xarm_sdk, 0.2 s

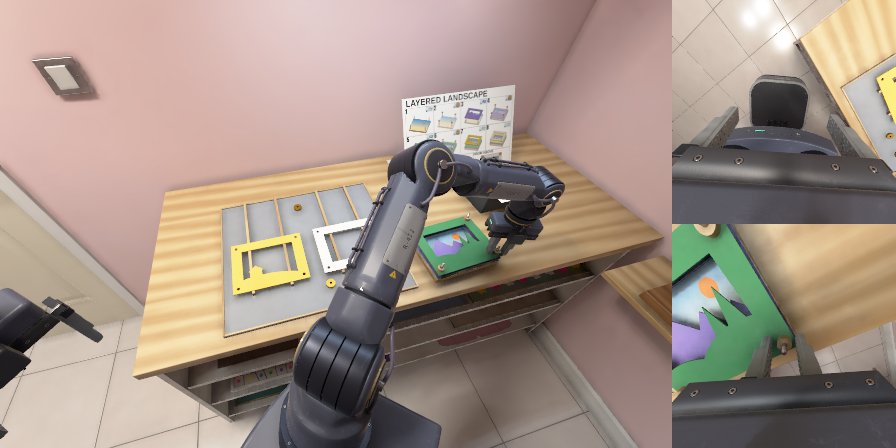R -182 -699 54, 0 0 -100, -94 -34 0, 28. L 377 -12 292, 0 0 -100, 0 -100 0, 110. Base. Head -64 48. Camera 5 -74 692, 29 -61 -74, -90 -43 0
right.set_servo_cartesian([-181.8, -698.8, 54.2, 179.9, 0.1, -70.4])
right.set_gripper_position(214)
left.set_servo_cartesian([376.5, -12.1, 291.7, -179.9, 0.1, 0.0])
left.set_gripper_position(850)
base.move(0.0, 0.0, 0.0)
head.move(-64.5, 47.7)

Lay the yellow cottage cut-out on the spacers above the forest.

right.set_servo_cartesian([-181.0, -698.4, 67.3, 179.9, 0.0, -70.4])
left.set_servo_cartesian([376.3, -12.3, 291.8, -179.9, 0.0, 0.0])
base.move(0.1, 0.0, 0.0)
head.move(-64.3, 47.8)
